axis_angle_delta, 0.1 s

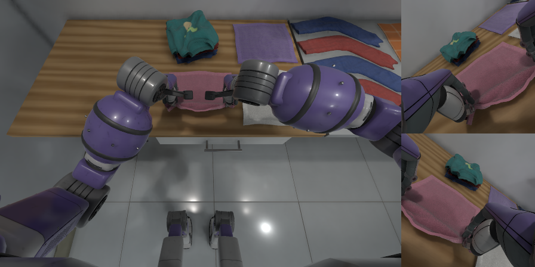R 457 -86 825, -5 0 -100, 100 -1 -5, 0, tips 16 44 122, 21 57 125, 4 56 125, -13 50 122. L 459 90 824, -5 0 -100, -100 2 5, 0, tips 17 -44 122, 22 -59 126, 4 -54 125, -13 -52 121. Base. Head 0 66. Camera 154 0 1263, 41 0 -91, 0 -100 0

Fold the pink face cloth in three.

right position: 0.3 -0.1 0.0; rotation: 0.00 1.00 0.00 1.0; thumb: 0.4 2.5 -1.3; index: -0.1 -1.8 -0.8; middle: 0.1 -0.8 -0.4; ring: 0.0 0.0 0.0
left position: 0.4 0.0 0.0; rotation: 0.00 1.00 0.00 1.0; thumb: 0.2 -2.4 -1.2; index: -0.3 1.9 -0.8; middle: 0.0 0.6 -0.4; ring: 0.0 0.0 0.0
